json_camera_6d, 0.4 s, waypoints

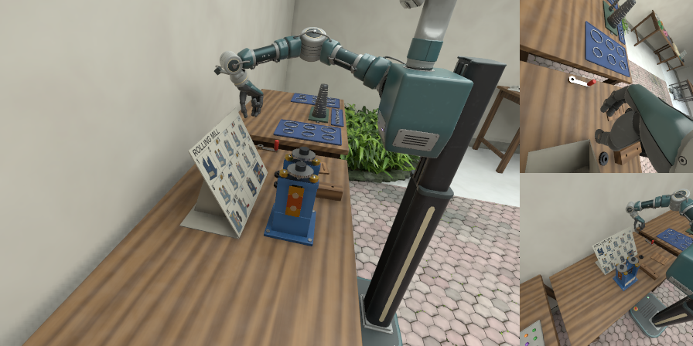R -40 -243 1185, 1 94 34, 71 -24 66, 32, tips 15 23 124, 23 70 125, 6 70 125, -10 40 66, -21 39 59. Base. Camera 1362, 8 -87 -49
{"arm": {"position": [-0.040, -0.243, 1.185], "rotation": [-0.708, -0.235, 0.666, 0.706, -0.243, 0.665], "gripper": 0.032, "thumb": [0.015, 0.023, 0.124], "index": [0.023, 0.070, 0.125], "middle": [0.006, 0.070, 0.125], "ring": [-0.010, 0.040, 0.066], "little": [-0.021, 0.039, 0.059]}, "base": [0.000, 0.000, 0.000]}

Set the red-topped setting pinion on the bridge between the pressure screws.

{"arm": {"position": [-0.066, -0.241, 1.209], "rotation": [-0.997, 0.062, 0.054, 0.027, -0.366, 0.930], "gripper": 0.032, "thumb": [0.015, 0.024, 0.124], "index": [0.023, 0.070, 0.125], "middle": [0.006, 0.071, 0.125], "ring": [-0.010, 0.040, 0.066], "little": [-0.022, 0.040, 0.058]}, "base": [0.000, 0.001, 0.000]}
